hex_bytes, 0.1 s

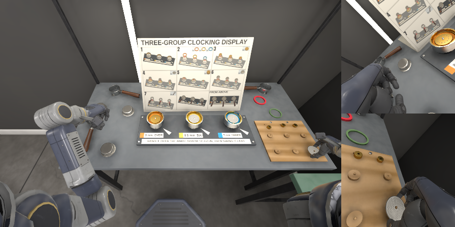R 675 645 266, 1 100 0, 64 -1 77, 32, tips 15 14 124, 15 78 125, 6 44 71, -10 40 63, -21 39 57. L -293 538 350, 0 100 1, -19 1 -98, 4, tips 18 -33 106, 18 -61 108, 7 -43 74, -10 -40 66, -21 -39 60. Base. Head 0 53. Camera 659, 0 80 60, 100 0 0

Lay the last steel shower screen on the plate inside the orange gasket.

800800800800800800D2180080080080080080080080080080080C805800800800800800800800800800F37800800800800800800800800800800800800800800800800800800800800
